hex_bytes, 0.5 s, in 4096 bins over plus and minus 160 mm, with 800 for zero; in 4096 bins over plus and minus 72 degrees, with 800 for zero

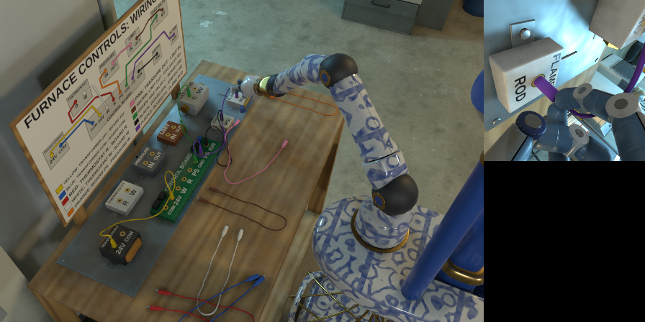R -9 1164 1294, -52 61 60, -38 -79 48, 13, tips 0 28 101, 8 -5 140, -6 -4 140. Base. Camera 2071, 1 77 63, 100 -1 0

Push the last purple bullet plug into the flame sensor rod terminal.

800800800800800800C938007FF7F498A8838C367F87B8C0800800800
